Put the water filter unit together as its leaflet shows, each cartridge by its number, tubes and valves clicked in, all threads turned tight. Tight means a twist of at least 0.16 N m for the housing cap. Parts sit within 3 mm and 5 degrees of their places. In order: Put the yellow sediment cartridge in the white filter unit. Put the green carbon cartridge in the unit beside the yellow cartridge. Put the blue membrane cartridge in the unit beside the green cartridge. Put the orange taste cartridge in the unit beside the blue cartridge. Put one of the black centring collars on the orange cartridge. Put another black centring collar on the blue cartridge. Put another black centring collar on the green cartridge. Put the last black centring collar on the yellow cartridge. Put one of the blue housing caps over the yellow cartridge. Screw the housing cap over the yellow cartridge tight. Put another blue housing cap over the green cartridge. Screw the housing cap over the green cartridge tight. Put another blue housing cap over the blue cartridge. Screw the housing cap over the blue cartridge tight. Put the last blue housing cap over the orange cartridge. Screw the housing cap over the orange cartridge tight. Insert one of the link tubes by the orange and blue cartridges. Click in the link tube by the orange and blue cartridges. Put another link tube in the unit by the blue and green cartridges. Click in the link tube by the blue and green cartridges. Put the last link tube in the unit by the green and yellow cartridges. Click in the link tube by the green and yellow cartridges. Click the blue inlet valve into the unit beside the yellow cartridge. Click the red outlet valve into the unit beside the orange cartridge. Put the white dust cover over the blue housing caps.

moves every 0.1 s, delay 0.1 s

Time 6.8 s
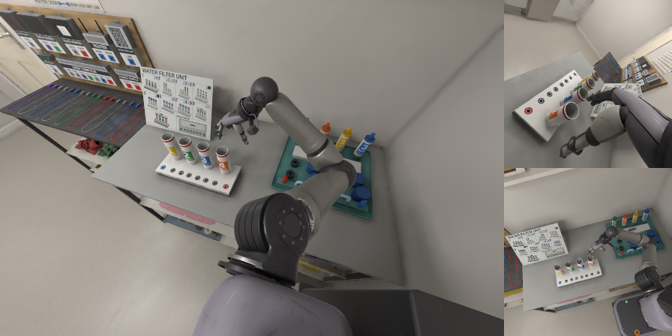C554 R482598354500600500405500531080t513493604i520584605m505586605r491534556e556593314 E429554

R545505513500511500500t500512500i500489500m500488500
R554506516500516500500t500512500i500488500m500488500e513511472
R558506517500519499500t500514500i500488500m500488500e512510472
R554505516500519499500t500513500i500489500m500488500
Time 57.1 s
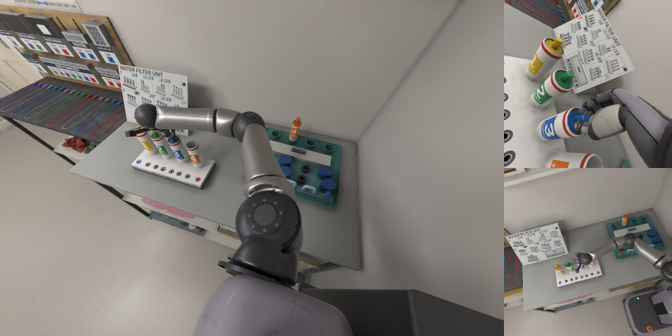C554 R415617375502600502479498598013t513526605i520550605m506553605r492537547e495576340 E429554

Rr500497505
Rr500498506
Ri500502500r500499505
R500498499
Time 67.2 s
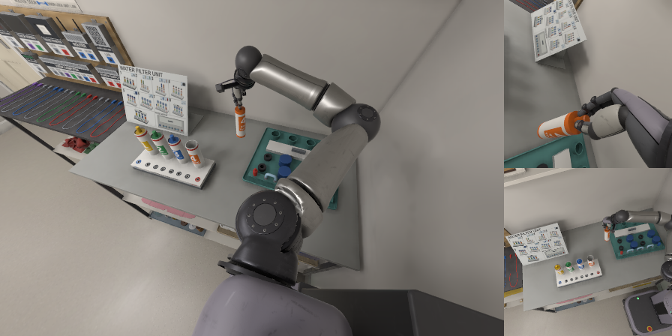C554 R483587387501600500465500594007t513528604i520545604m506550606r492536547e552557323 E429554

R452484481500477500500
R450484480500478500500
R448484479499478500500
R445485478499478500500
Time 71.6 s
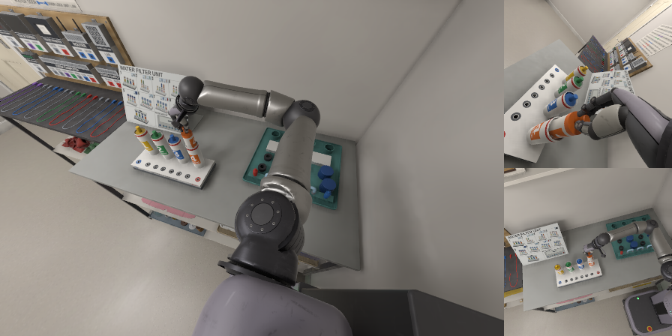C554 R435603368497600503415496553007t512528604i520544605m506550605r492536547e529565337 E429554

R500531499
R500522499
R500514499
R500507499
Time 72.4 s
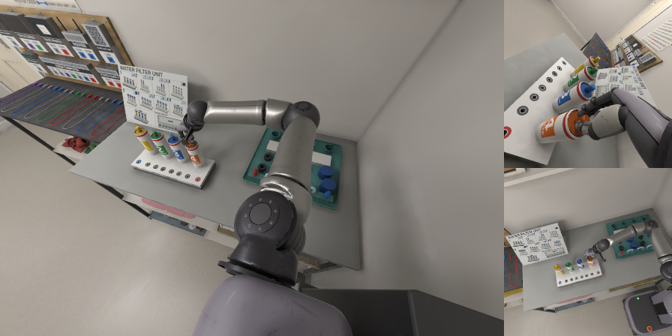C554 R435617368497600503415496553007t512528604i520544605m506550605r492536547e528566338 E429554

R500499499t500508498i499499500m499493497
Rt500503499i499500500m500497499
Rt500499500i500501500m500501500
Rt500498500i501502500m500502500
Rt500497500i501504500m500503500
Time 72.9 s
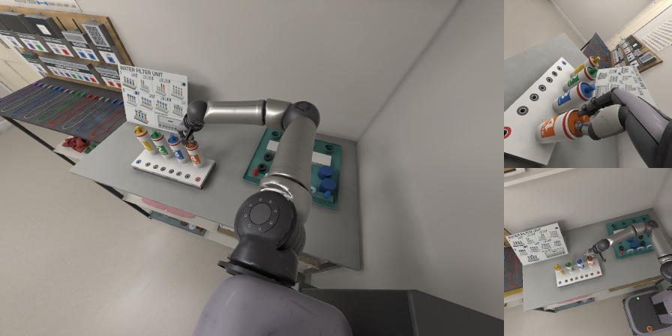C554 R435617368497600503415496553009t512527604i519545605m506551606r492536547e528566338 E429554

Rt500496500i500505500m500504500
Rt500494500i500511500m500506499r500499504
Rt500497500
Rm500503500r500499504
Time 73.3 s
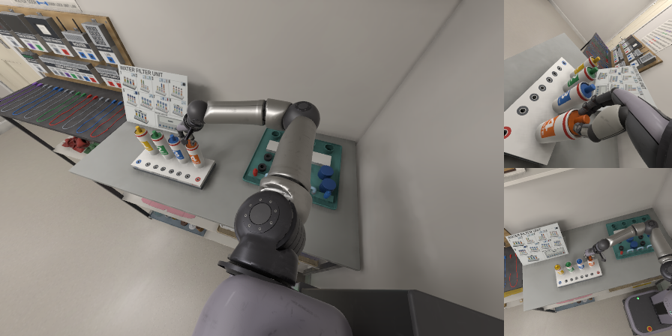C554 R435617368497600503415496553018t512523604i520550605m506555606r492536548e528566338 E429554

Ri500503500r500499504
R500498499r500499504
R500490499
R500482499t500496500i500504500m499503500r500500502
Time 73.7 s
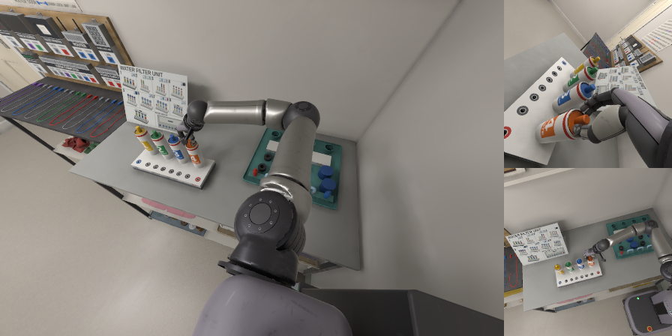C554 R435617368497600503415496553024t512521604i520557605m506558606r492534553e528566338 E429554

R501477500t500488500i500513500m499512500
R503478503500501500500t500488500
R508484510500503500500
R513493518499506500500
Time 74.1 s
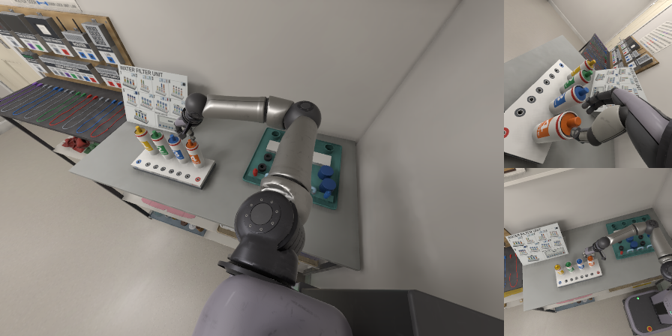C554 R435611369497600503416496553042t512513605i520567605m505567606r492534555e529566337 E429554

R520506527499511499500
R524517533499515499500
R527527537499518499500
R528533538499520499500
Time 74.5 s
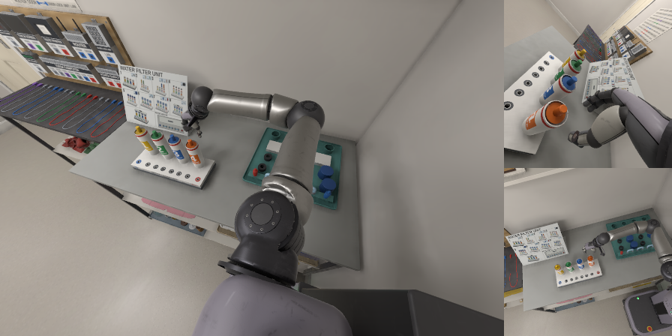C554 R441611377498600502422497562049t512509604i520570605m505570606r492534555e531565337 E429554

R528536537499522500500
R526536536500523500500
R526538536500523500500
R526539537500522499500
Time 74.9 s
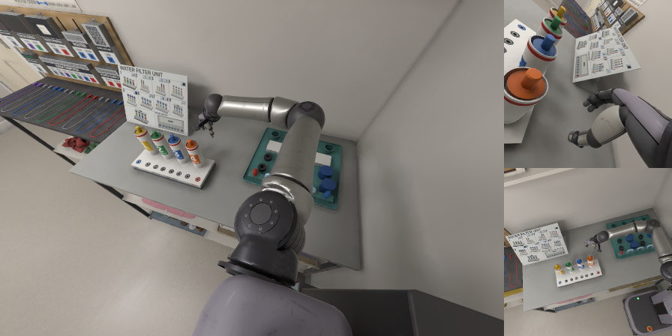C554 R450624390499600501440499580049t512509604i520570605m505570606r492534555e531566337 E429554

R526537536499519499500
R524533533499516500500
R520525527500511500500
R515517520501507500500
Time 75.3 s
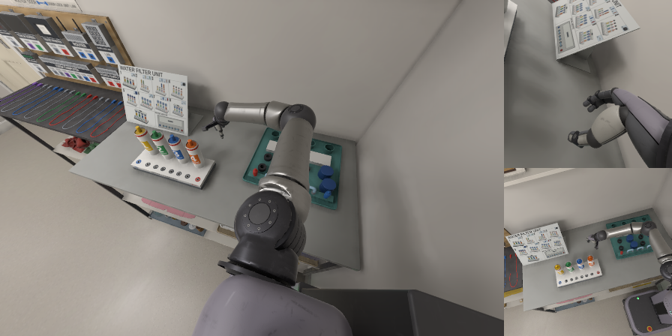C554 R459637403500600499461500592049t512509604i520570605m505570606r492534555e526569338 E429554

R509509511
hold
hold
hold
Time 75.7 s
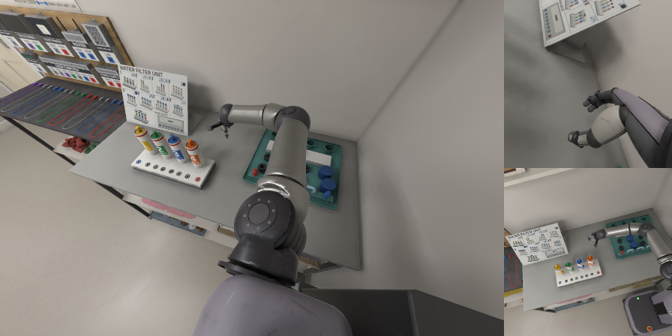C554 R463641408500600500466500594049t512509604i520570605m505570606r492534555e524570339 E429554

B501500499
B505504491
B512511475
B520518458
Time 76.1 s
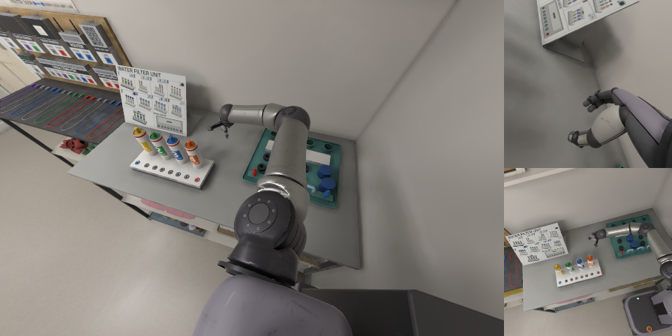C554 R463642408499600500466500594049t512509604i520570605m505570606r492534555e523570339 E429554

B527523445
B532527437
B533528433
B531526436
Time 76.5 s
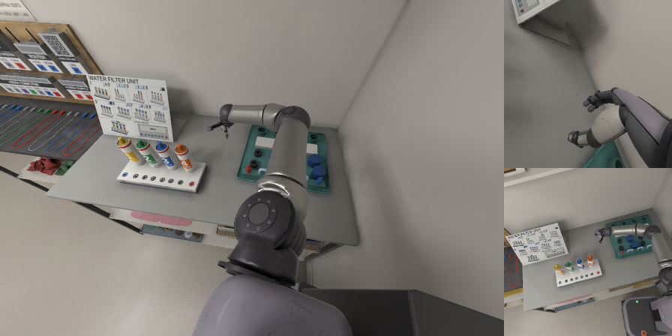C554 R463641408500600500466500594049t512509604i520570605m505570606r492534555e523570340 E429554

B527523445
B521518458
B512510474
B505504488
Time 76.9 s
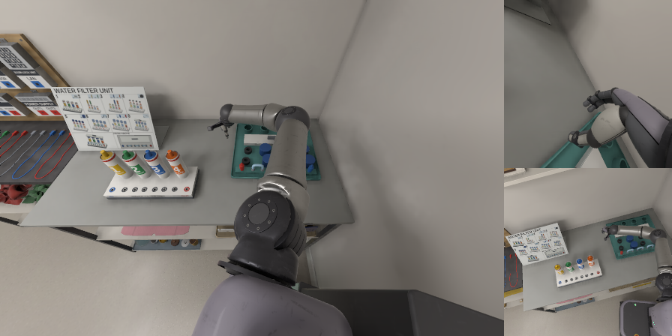C554 R464641409500600500466500594049t512509604i520570605m505570606r492534555e524570340 E429554

B505505486
B511510472
B518516455
B523521442
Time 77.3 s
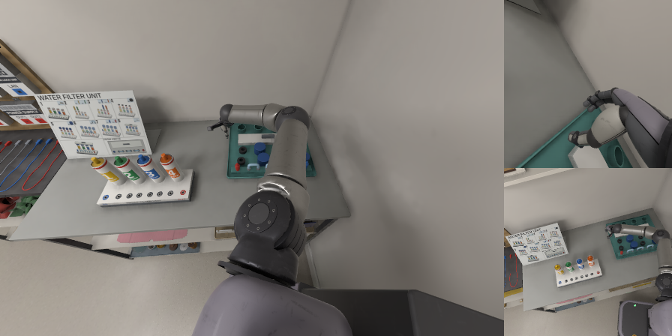C554 R463642408499600500466500594049t512509604i520570605m505570606r492534555e522570339 E429554

B526523435
B527523433
B525522437
B521519446
